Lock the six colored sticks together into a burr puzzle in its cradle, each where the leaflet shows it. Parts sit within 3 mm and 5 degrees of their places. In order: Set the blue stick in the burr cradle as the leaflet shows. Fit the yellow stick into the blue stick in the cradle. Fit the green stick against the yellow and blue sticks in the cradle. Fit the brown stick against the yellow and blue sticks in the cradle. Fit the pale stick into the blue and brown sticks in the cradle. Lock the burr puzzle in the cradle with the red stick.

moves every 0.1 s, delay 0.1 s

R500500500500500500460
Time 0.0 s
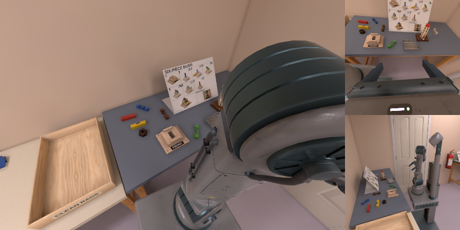C546 R585603303471558576587481546110e527525267

R494501504499498501460
R485501511497495502460
R473502521495491503472
R463503529494488503500
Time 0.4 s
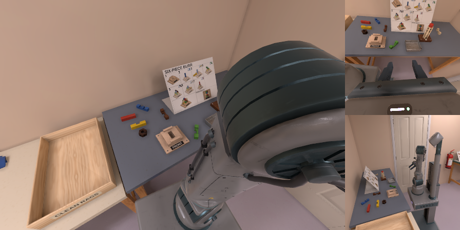C546 R581603306467559574585484551042e526525266

R454505535493485504500
R449505539491483505500
R446505542490483505500
R446505542491484505500
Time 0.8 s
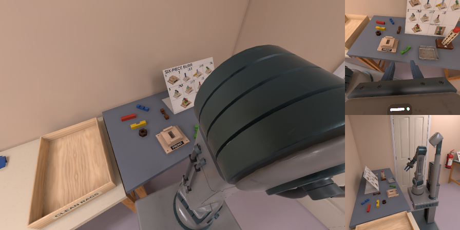C546 R563605321449564558573496569042e521525264

R446505542492485505500
R447505542492486504500
R447504543492487503500
R446504543493488502500
